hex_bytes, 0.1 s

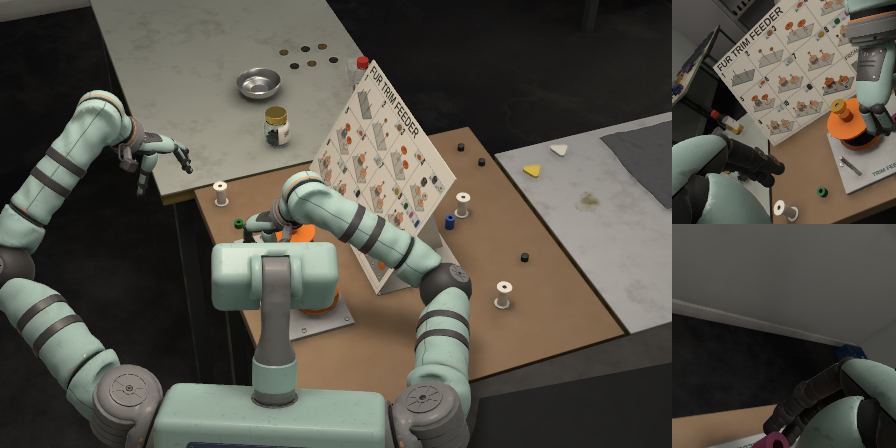R -137 1329 1344, 0 100 0, -85 0 53, 12, tips 13 27 104, 18 50 105, 4 53 105. L -306 1176 1380, 0 100 -1, -75 0 -66, 81, tips 13 11 103, 18 -89 104, 4 -89 106. Base. Camera 1428, 0 68 73, 100 0 0

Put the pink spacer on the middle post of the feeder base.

7F77F7833800800800FFF800800800800800800800800800800800800800800800000800800800800800800800800800800800800
